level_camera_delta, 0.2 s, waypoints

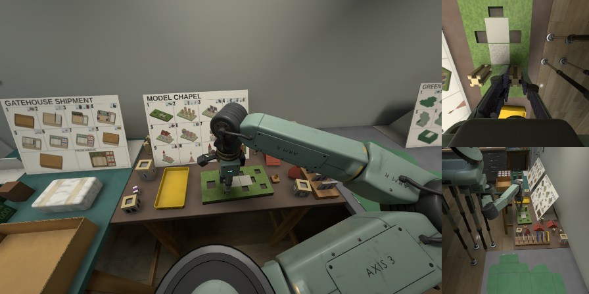R 20 429 284, 0 100 1, 13 1 -99, 21. Base. Head -5 43. Camera 1345, 0 68 73, 100 0 0

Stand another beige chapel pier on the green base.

R500500500500500500510 B500500500
